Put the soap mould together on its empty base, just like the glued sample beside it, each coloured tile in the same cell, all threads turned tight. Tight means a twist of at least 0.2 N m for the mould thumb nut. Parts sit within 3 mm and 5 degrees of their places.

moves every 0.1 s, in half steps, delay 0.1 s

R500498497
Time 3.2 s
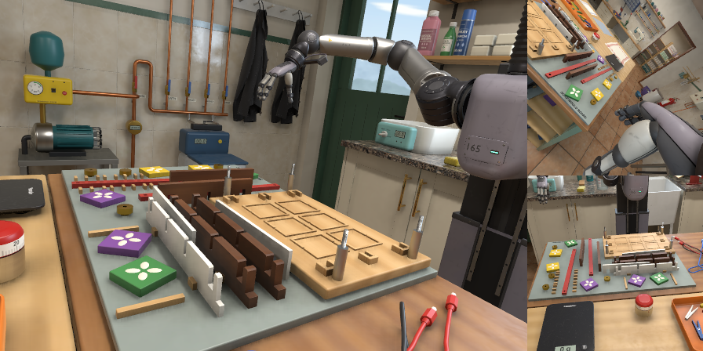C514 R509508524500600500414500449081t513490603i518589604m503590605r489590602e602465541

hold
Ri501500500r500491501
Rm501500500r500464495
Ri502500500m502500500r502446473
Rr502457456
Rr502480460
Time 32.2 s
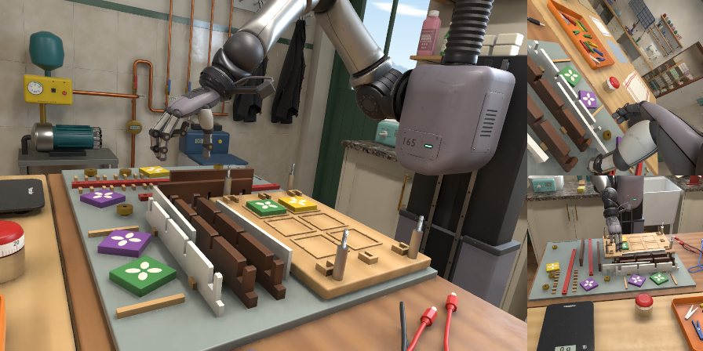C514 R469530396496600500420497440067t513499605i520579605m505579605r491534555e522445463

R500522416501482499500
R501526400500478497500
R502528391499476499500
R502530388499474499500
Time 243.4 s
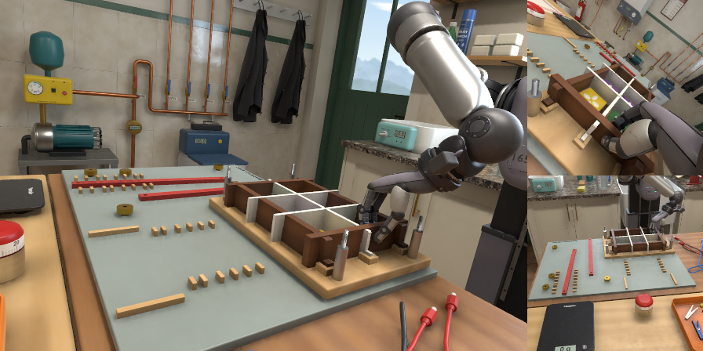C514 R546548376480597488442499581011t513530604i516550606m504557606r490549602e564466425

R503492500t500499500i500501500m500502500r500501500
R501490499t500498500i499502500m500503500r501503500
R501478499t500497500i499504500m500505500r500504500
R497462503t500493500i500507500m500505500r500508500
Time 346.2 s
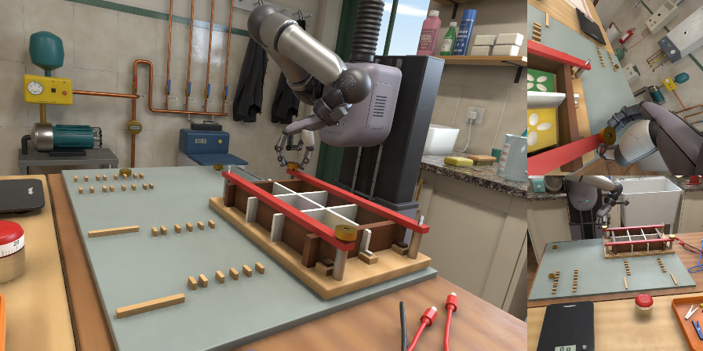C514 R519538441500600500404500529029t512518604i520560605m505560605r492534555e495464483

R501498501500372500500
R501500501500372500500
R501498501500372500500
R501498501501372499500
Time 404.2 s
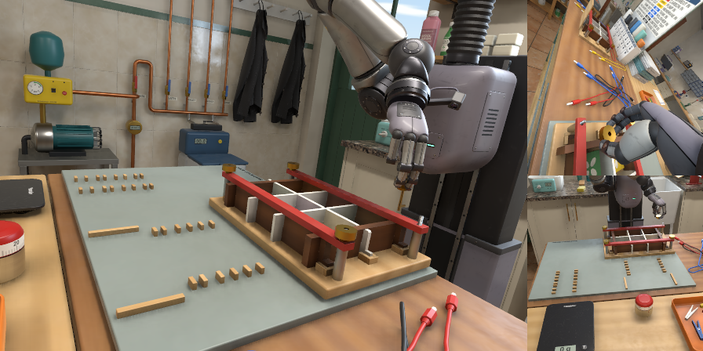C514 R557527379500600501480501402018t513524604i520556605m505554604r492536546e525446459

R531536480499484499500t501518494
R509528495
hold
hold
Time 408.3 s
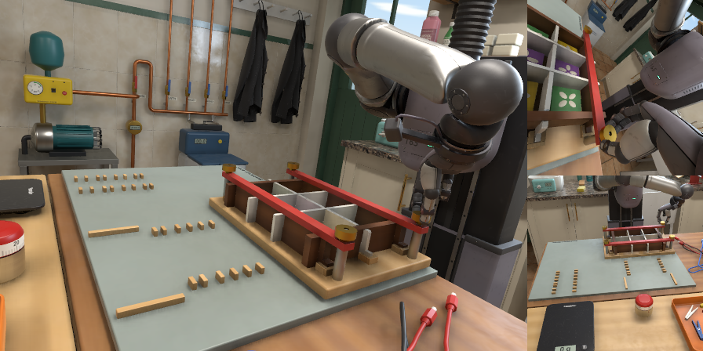C514 R562538375500600500539500592018t512525604i520556605m505555605r492536546e534476418

R494502500500636500500
R493502501500636500500e417514587
R496502501500636500500
R496502501500634500500
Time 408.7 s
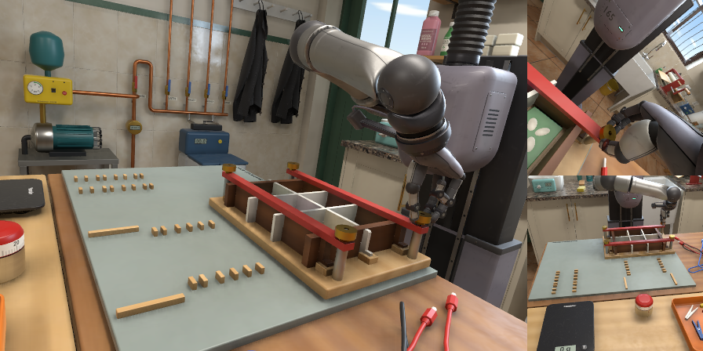C514 R562538374499600500595501532018t513525604i519557605m505555605r492536546e520479430

R496502501500634500500
R497502503499634499500
R497502503499628499500t501517494i499486496m500493497
R498502504497588497500
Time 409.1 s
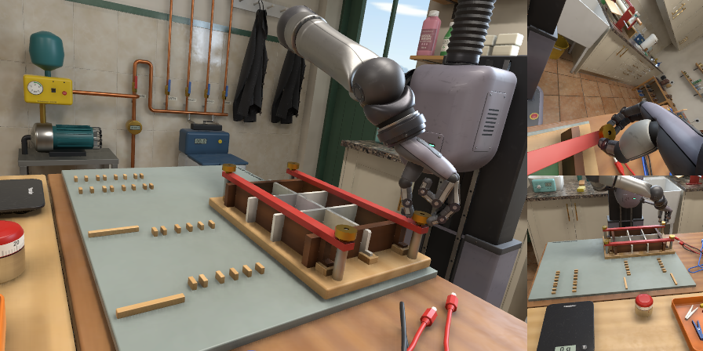C514 R561538375499600501588501452018t515525604i519557605m505554604r492536546e513470445

R499502501499544499500
hold
hold
hold
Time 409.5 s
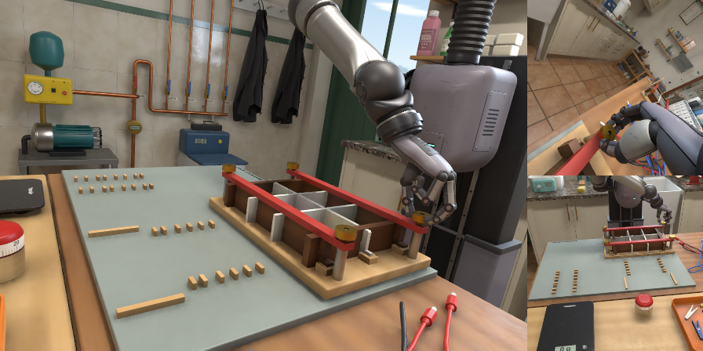C514 R561538375500600500571500429018t514525604i520556605m505554604r492536546e517459449

R500502500500498500500t501513496i498490497m500494498
R500502500500492500500t500504499i499497499m500498499
R500502500500478500500t500499500i500501500m500501500
R500502500500458500500t500498500i500502500m500502500
R500502500500426500500t500497500i500503500m500503500
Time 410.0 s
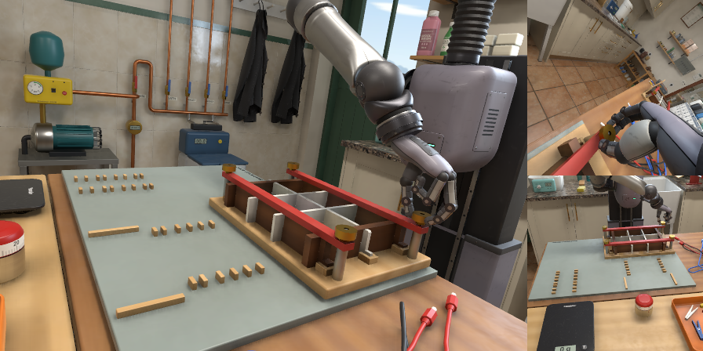C514 R561538375500600500574500433020t514524604i520557605m505555604r492536546e516461449

R500502500500396500500m500503500
R500500500501378499500i500501500
R500500500501372499500
R503498500501372499500
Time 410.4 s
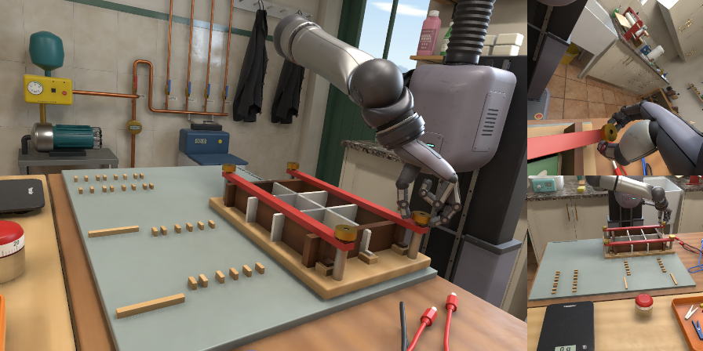C514 R561538375500600500599500483026t514521604i520561605m505559605r492536546e512476442

R504498502500372500500
R503498503500372500500
R500500503500372500500i500499500
R501500501500372500500i500499500
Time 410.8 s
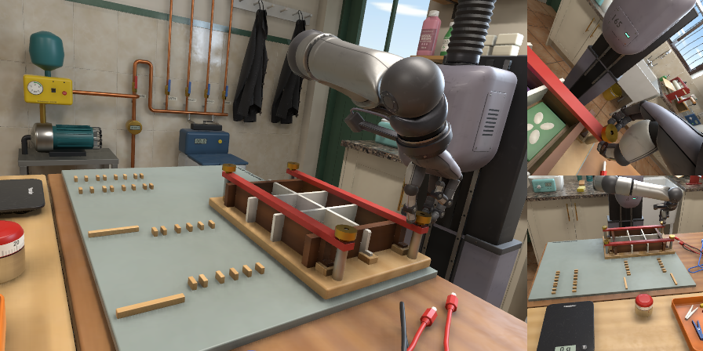C514 R561538375500600500581500559027t514521604i520561605m505559605r492536546e521483427

R501500501500372500500m500498500
R500498500500372500500e562474458
R501498499500372500500m500499500e560452471
R503498500501372501500e550444484
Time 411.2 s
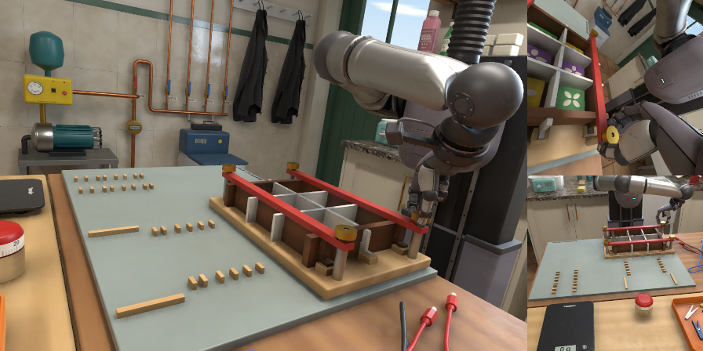C514 R561538375501600500514500599026t514521604i520560605m505558605r492536546e532483417

R501500501501372501500
R500500503500372500500
R501500501500372500500t500499500m500501500r500499503
R500498500500372500500r500499504
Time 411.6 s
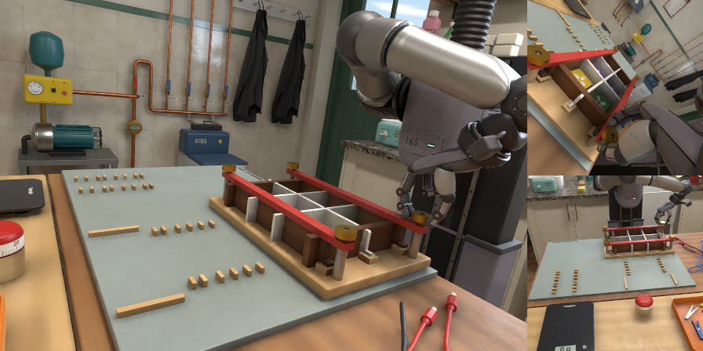C514 R561538375500600501439500579026t514521604i520560605m505558605r492536546e539474416

R501498501500372500500t499499500r500499504
R501498501501372499500
R501500501501372499500
R501500501500372500500
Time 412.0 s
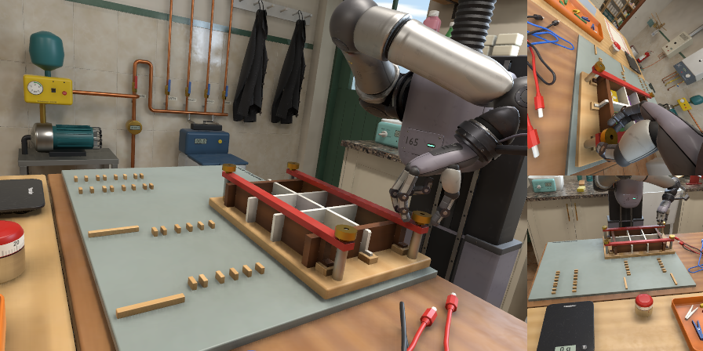C514 R561538375500600500401500511028t514519604i520560605m505559605r492535551e535468421

R501500501499372499500t499501500
R501500501499372499500
R500498500501372499500t499502500
R499498501501372499500
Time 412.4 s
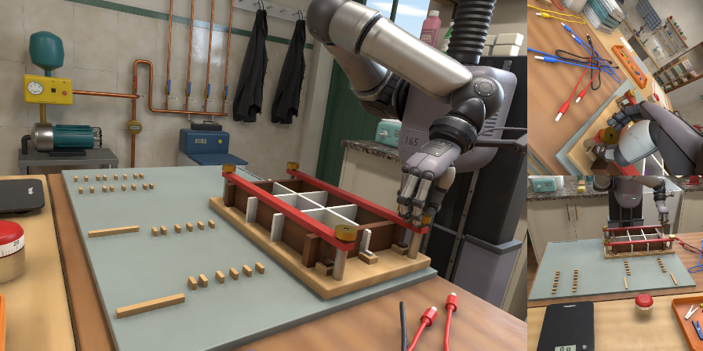C514 R562539375500600500423500436029t514518604i520560605m505559605r492535551e524465432

R500498500499380499500t500501500
R499500499499418499500
R499500499499460499500
R500500497r500500501
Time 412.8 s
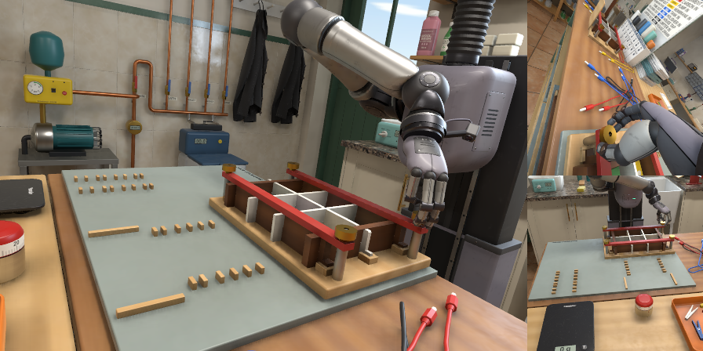C514 R561538375500600500485500401028t513519604i520560605m505559605r492535551e514466447

Rt500499500r500499503
Rm500501500r500499503
Rt500503500i500496500m500497500r500499504
R501500499500502500500t500510500i500495500m500491500r500500502
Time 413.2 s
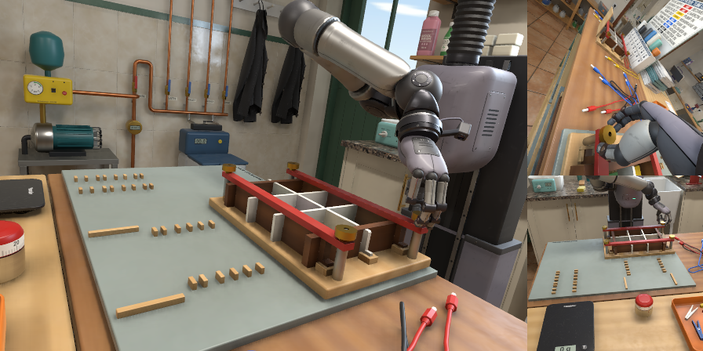C514 R561538375500600501490501401028t513519604i520560605m505559605r492534553e514467448

R501500499500506500500i500495500m500493500
R501500499500512500500t500498500i500495500
R501500499500522500500t500502499i500499500m501500500
R501500499500542500500t501512496i499495498m500495498r500500499
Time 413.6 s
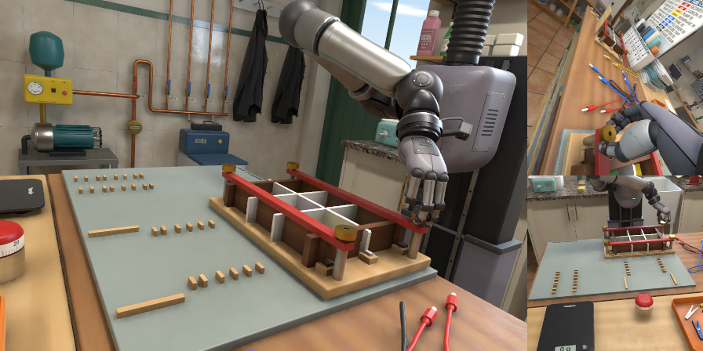C514 R561538375500600500486501401021t512521605i520556606m505553605r492534555e514467447

R501500499501566501500t503523493i498492497m500491496r500500497e527494455
R501500499501592501500i498491497
R503500497501610501500t504523492i498490497m499491496
R502498496500620503500t505525491i499489497m499490496r500500498
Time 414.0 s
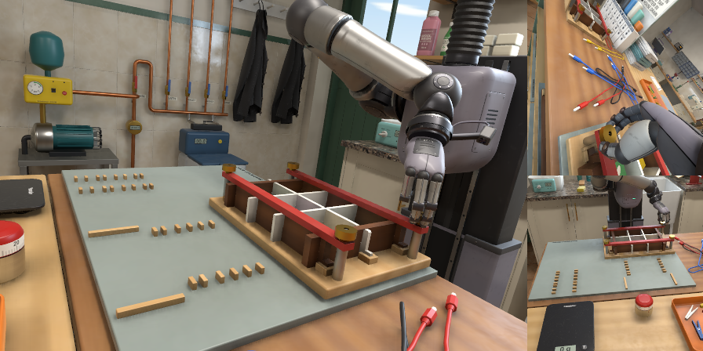C514 R561539375501600501452501412018t511523604i520554605m505552605r492534553e518465440

R502498496500624503500t505526490i499489496r500500498
R500498494500626503500r500500498
R499500496500626503500t507527490m500490495r500500498
R499498496500626503500
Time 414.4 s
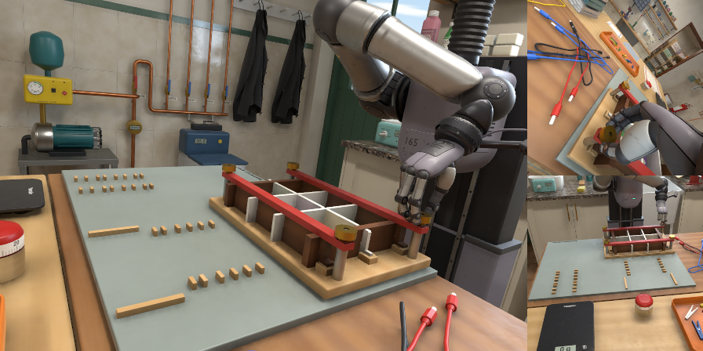C514 R562539375501600501405501469017t509523604i520553605m505552605r492534551e530465426

R499498496500626503500i498490497r500501498
R499500496501626501500e539522463
R497500494500626500500
R497500494499626501500t509526490r500501499
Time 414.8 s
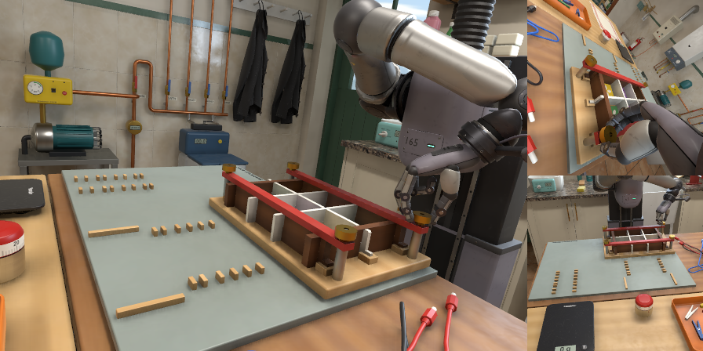C514 R562539375500600501410500544017t509523604i520553605m505552605r492535549e538470418

R495500494499626501500
R495498494501624501500
R493500495500626500500
R492500497500626500500t508525491i498487496m499487495r500501499
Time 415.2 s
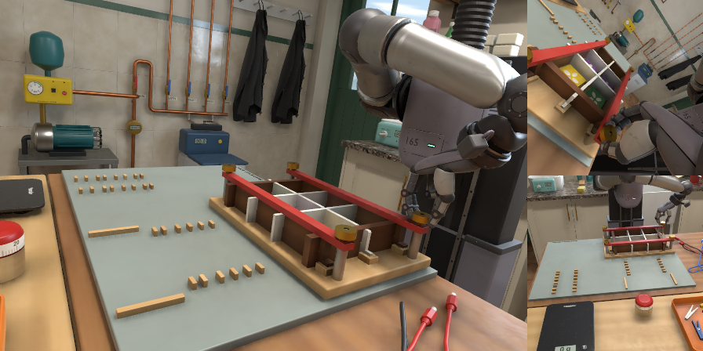C514 R563539375500600500467500594017t510524604i520555605m505553605r492536548e539475415

R492500497500626500500
R493500498500626500500
R492500500500626500500e426516555
R493500501500628500500e418520568
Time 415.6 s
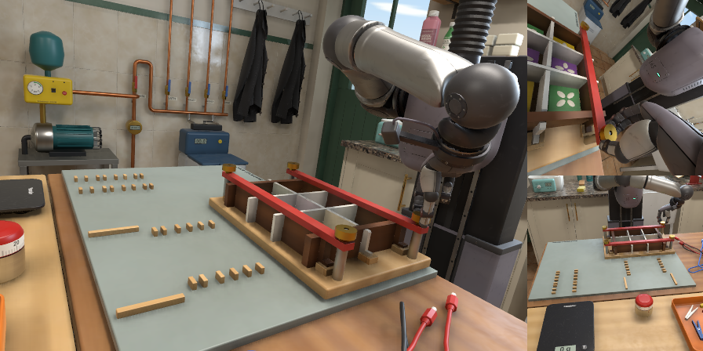C514 R563539375500600500542500591017t513524604i520555606m504552605r492536547e532477419

R493500501500628500500e418520579
R494500503500626500500e427504587
R494500503500626500500
R496500504500626500500
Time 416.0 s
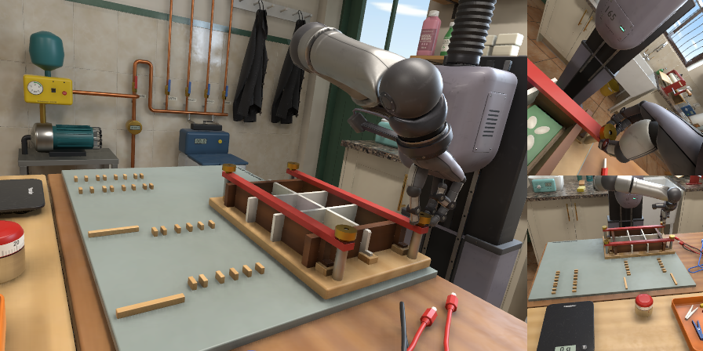C514 R562539374499600500594501535017t514525604i520556606m503552605r492536547e518479431

R496500504499626499500t504524491i498485495m501489495
R498500504499626499500
R498500504499618499500
R500498503499582499500t502524491
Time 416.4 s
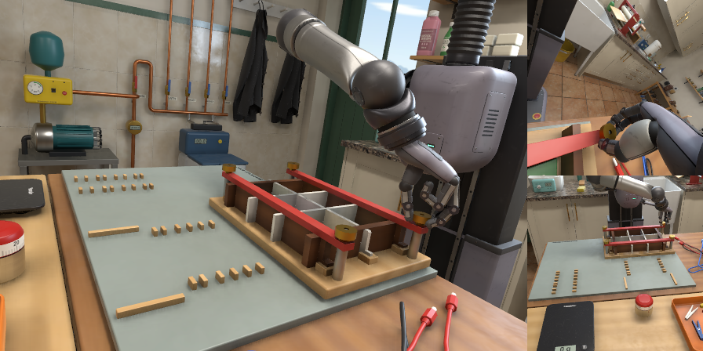C514 R562539374499600501591501459017t514524604i519556606m504552605r492536547e513470445

R500498503499542499500
hold
hold
hold
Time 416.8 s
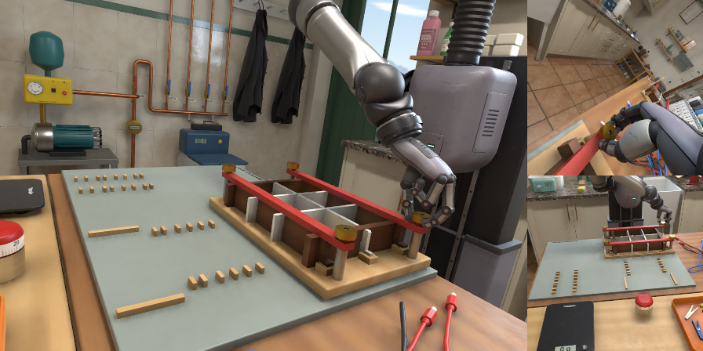C514 R561539374500600500570500429017t514524605i519556606m505552605r492536547e518459449

R501500501500496500500t501518494i499489496m500492496
R501500501500490500500t500506499i500496499m500497499
R501500501500476500500t500499500i500501500m500501500
R501500501500458500500t500498500i500502500m500502500
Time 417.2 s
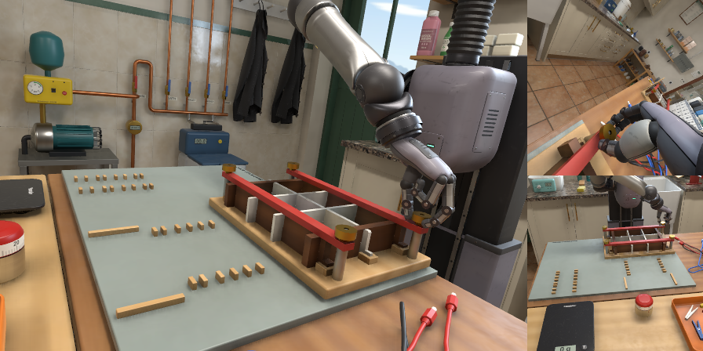C514 R561539374501600501572500430018t514524605i520556606m505552605r492536547e517460449

R501500501500426500500t500497500i500503500m500503500
R501500501500398500500t500496500i500504500m500504500
R500500500500378500500t499496500i500504500m500506500r500499504
R503500500499372499500m501506500r500497505
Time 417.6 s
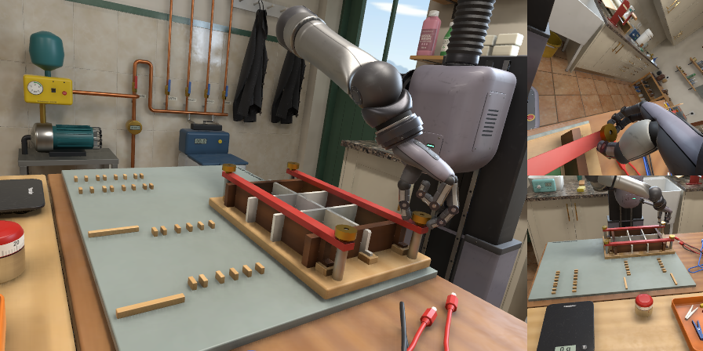C514 R561539375500600501593501464025t514521605i520560606m504556605r492536547e513472445

R503498500499372499500t499499500i500500499r500498505
R503498500500372500500i500498500m501501500r500499504
R503498500500372500500i500498500m500499500r500500504
R503500500501372501500
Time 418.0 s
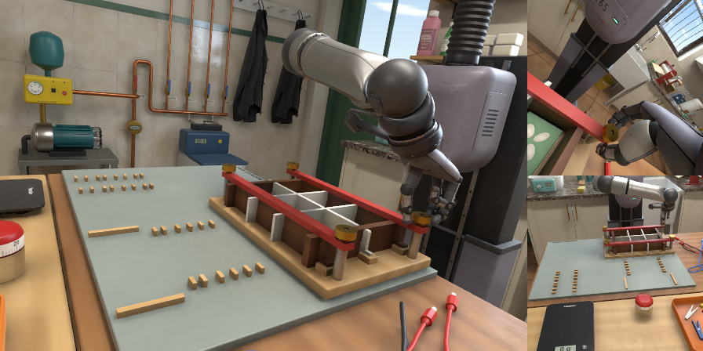C514 R561539375500600500591500541031t513518605i520561605m505562605r492534552e518482431

R501498501501372501500
R501498501501370501500
R501498501500370503500e560476459
R503498500499372501500e555456472
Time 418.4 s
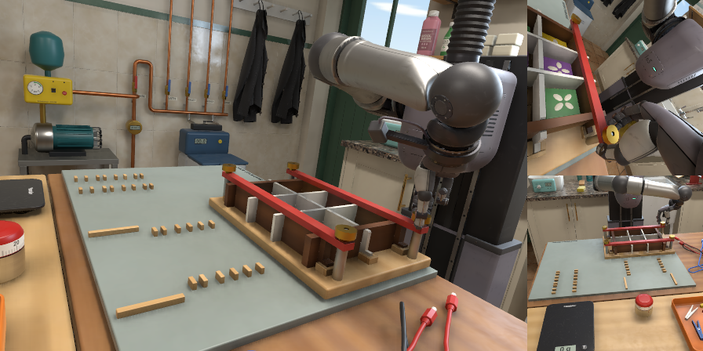C514 R561539375501600500534499594030t513518605i520560606m505560605r492534555e530484419

R501498501499372501500e550438484
R499500501500372500500
R499500501501372501500
R500500500500372500500
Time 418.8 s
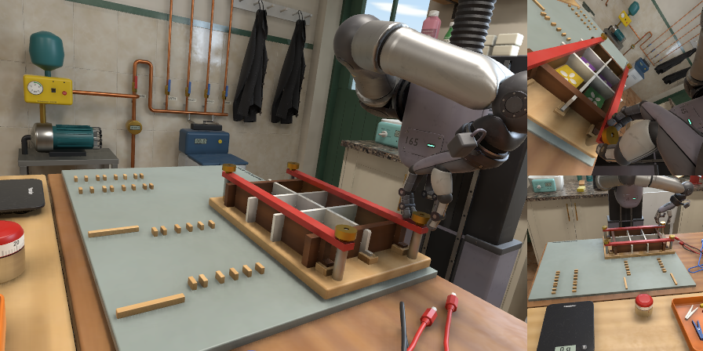C514 R561539375500600500456500590030t513518605i520560606m505560605r492534555e538475415

R501498501500372500500
R501498501500372500500
R501498501500372500500
R501498501500372500500
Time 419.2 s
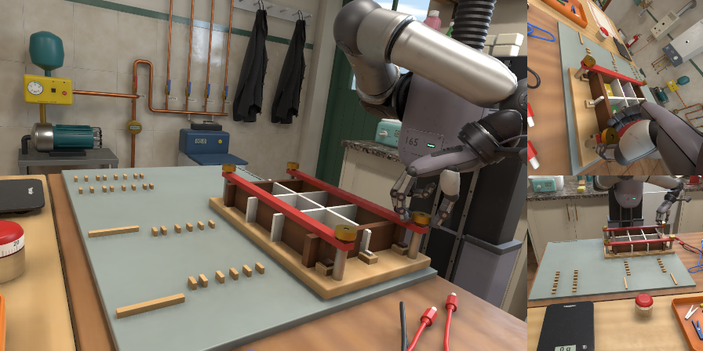C514 R561539375500600500405500530030t513518605i520560606m505560605r492534555e537469419

R500498500500372500500
R500498500501372499500
R500500500501374499500
R501500501500374500500
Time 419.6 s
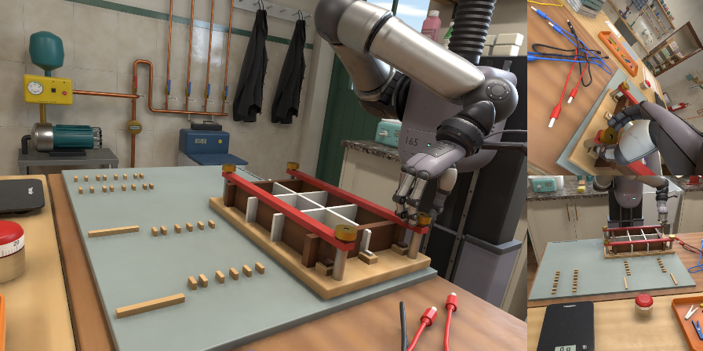C514 R561539374500600501412500452030t513518605i520560606m505560605r492534555e528465429

R501500501499372499500
R500498503499378499500
R500498500499416499500
R499498499
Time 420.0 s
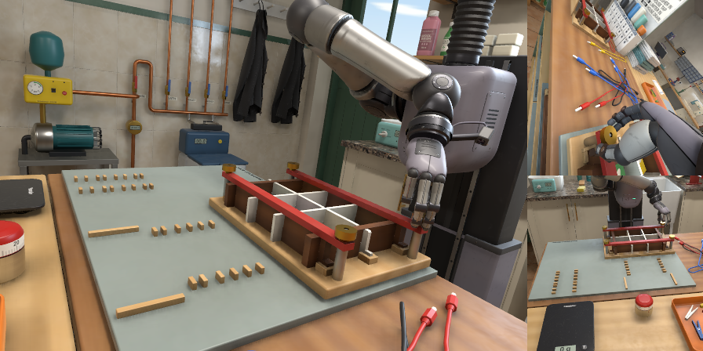C514 R562539375500600501472501404030t513518605i520560606m505560605r492534555e516465444

hold
hold
hold
R500500500500502500500t500505500i500495500m500496500
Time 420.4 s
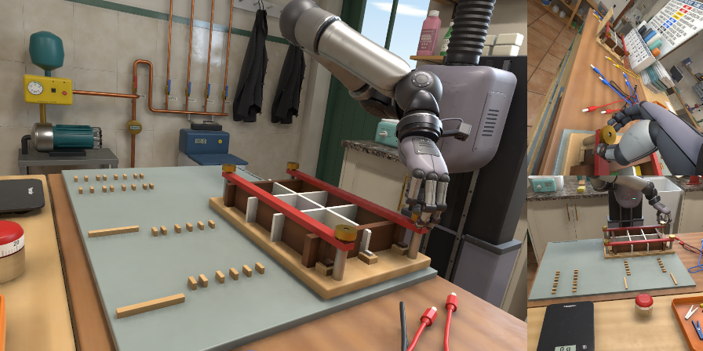C514 R561539375500600500490500401030t513518605i520560606m505560605r492534555e514466448

R500500500500506500500t500506500i500494500m500495500
R503500500500512500500t500506500i500494500m500495500
R501500499500522500500t500500499i500494500m500495500
R501500499500542500500i500499500m500495500e516496473
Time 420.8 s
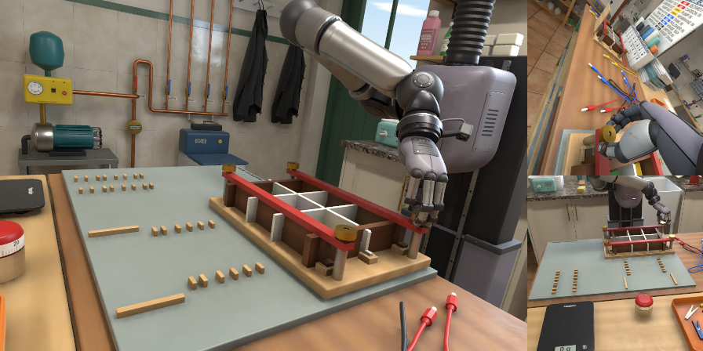C514 R561539375500600500485500401022t512521605i520556606m505555605r492534555e514466447

R501500499500566500500t501508498i499496499m500498499
R501500499501590501500t502519495i499492497m500496497r500500498
R501500499501610501500t503526492i498489496m500492496e557494420
R503498497500620503500t505528490i498487495m500490495r500500497
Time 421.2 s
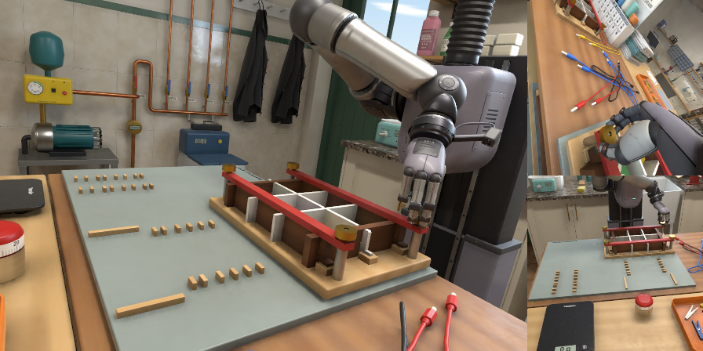C514 R561539375501600501445501417019t511522604i520554606m505553604r492534554e519464440

R502498496500624503500
R502498496500624503500t507527490m499491496r500500498
R502498496500626503500r500500498
R500498494500626503500t509527490r500500498
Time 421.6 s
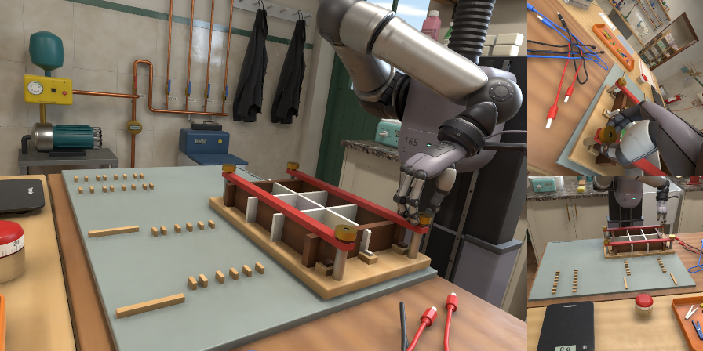C514 R562539375500600501402501478018t509522604i520553605m505552604r492534552e530465426

R499498496500626500500
R499498496500626500500r500500498
R497498494500626500500
R497498494500626503500
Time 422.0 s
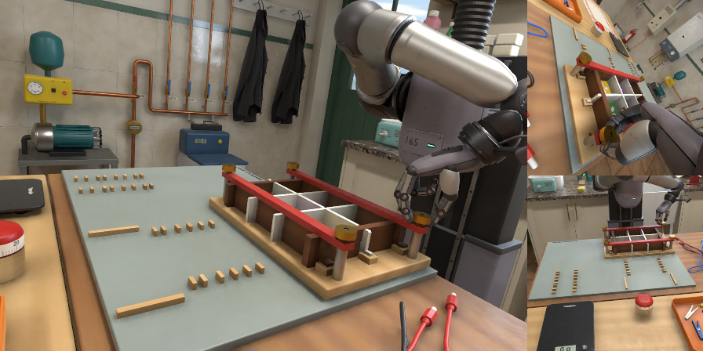C514 R562539376501600501415500553018t509523604i520553605m504552604r492534549e538470418

R495498494500626503500t509527490r500501498
R495498494501624501500
R493500495500626500500
R492500497500626500500t509525490i498485495r500501499
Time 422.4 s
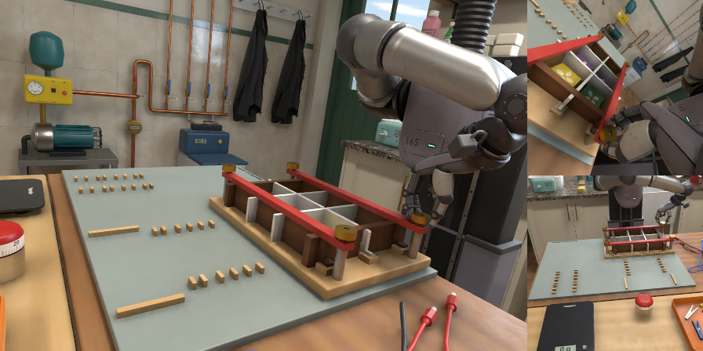C514 R563539375500600501476499597017t510524604i520555605m504553605r492535547e539476415

R492500497499626501500
R493500498500626500500
R492498500500626500500e432508553
R490498501500626500500e424508568
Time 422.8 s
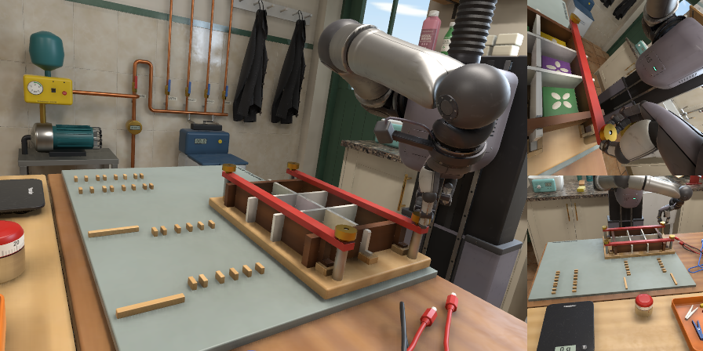C514 R563539374500600500551500586017t512524604i520555606m504553605r492536547e531479419

R491500502500626500500e420510582
R493500504500628500500e426504588
R494498503500628500500
R496498504500626500500
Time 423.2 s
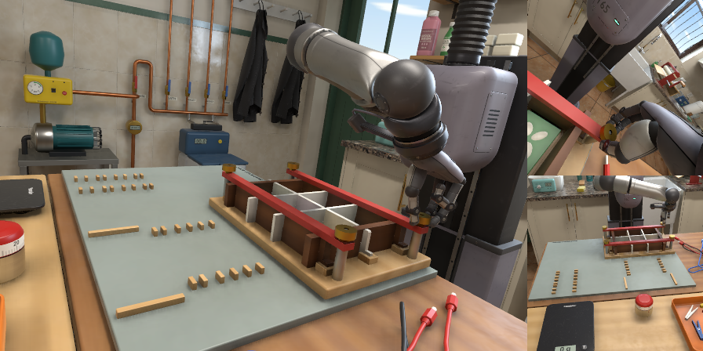C514 R562539374499600501597501525017t512525604i521556606m504553605r492536547e518480431

R496498504497626500500
R498498504497626500500t506524491i497483494
R498498504497618500500
R501498504499582499500
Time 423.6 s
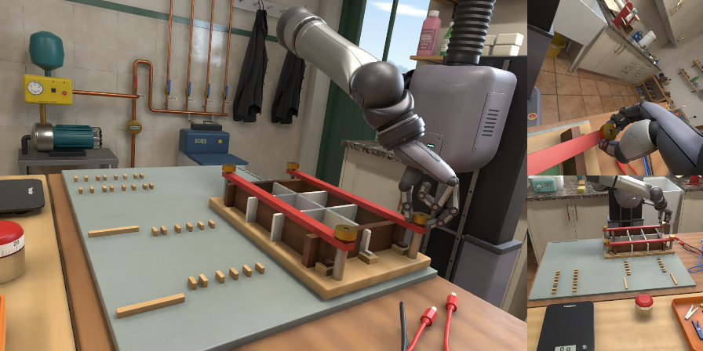C514 R561539374499600501587501450017t514525604i520556606m504553604r492536547e513470445

R501498504
R501498501499512499500
hold
hold
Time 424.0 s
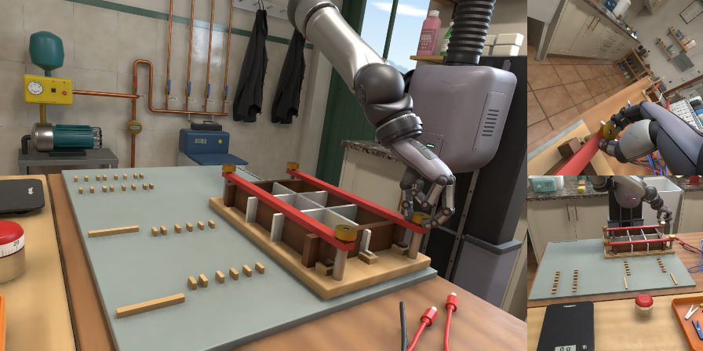C514 R561539374500600501570500429017t514524604i520556606m504552604r492536547e517459449

R503498503500498500500t502519494i498487496m500493498
R503498503500492500500t501506498i499495499m500498499
R503498503500476500500t500499500i500501500m500501500
R503500503500456500500t500498500i500502500m500502500
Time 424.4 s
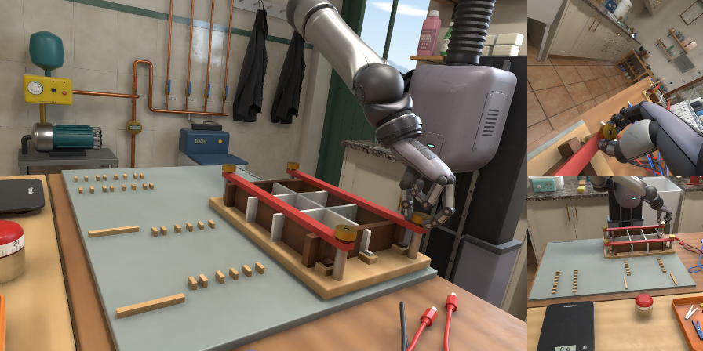C514 R561539374500600501572500431019t514523604i520556606m504553605r492536547e517460449

R501500501500426500500t500497500i500503500m500503500
R500500500500398500500t500496500i500504500m500504500
R500500500499380499500i500503499m501505500r500499504
R501500499499372499500t499498500m501505500r500498505
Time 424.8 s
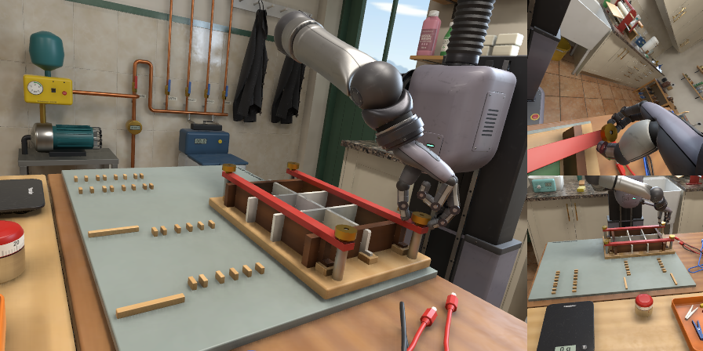C514 R561539375500600501596501473027t514520604i520561606m504557605r492536547e512473445

R503498500499370499500i500500499m501504500r500498506
R503498500500370500500i500499500m500501500r500499505
R503498500500372500500m500499500r500500504
R503500500501372501500
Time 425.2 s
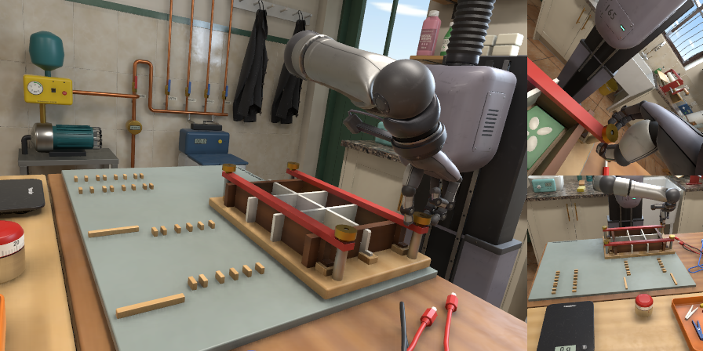C514 R561539375501600500586500551030t513519604i520561605m505561605r492534554e518483431

R503498500501372501500
R501498501501372501500
R501498501499372501500e560472459
R501500501499372501500e555454472
